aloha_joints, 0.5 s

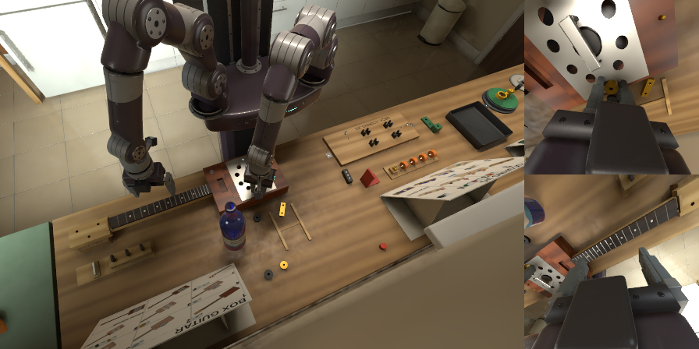R joints 53 10 31 114 0 25 -32, 247 -434 197, 0 -1 -100, -34 -94 0, 94. L joints -51 39 33 87 -1 21 -166, 305 -115 73, 0 1 -100, 61 79 1, 27. Torso joints 733. Base. Camera 702 -325 948, -44 24 -86, 41 91 5
[-0.894, 0.679, 0.572, 1.525, -0.014, 0.372, -2.890, 0.29, 0.917, 0.170, 0.545, 1.982, -0.002, 0.435, -0.565, 1.00, 0.733, 0.000, 0.000, 0.000]

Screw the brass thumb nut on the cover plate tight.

[-0.894, 0.682, 0.574, 1.514, -0.008, 0.377, -1.803, 0.34, 0.916, 0.170, 0.545, 1.983, -0.002, 0.435, -0.565, 1.00, 0.733, 0.000, 0.000, 0.000]
